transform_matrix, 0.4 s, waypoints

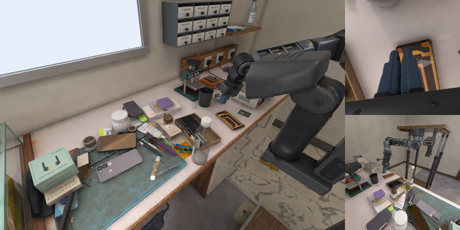R 762 -141 96, 26 -7 -96, -31 -95 -1, 6. Camera 415 495 540, 60 -51 -62, -64 -77 1
matrix: 0.914 -0.309 0.264 0.762 -0.300 -0.951 -0.072 -0.141 0.274 -0.014 -0.962 0.096; gripper: 0.006

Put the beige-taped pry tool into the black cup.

matrix: 0.895 -0.404 0.191 0.778 -0.400 -0.915 -0.057 -0.062 0.197 -0.026 -0.980 0.150; gripper: 0.021
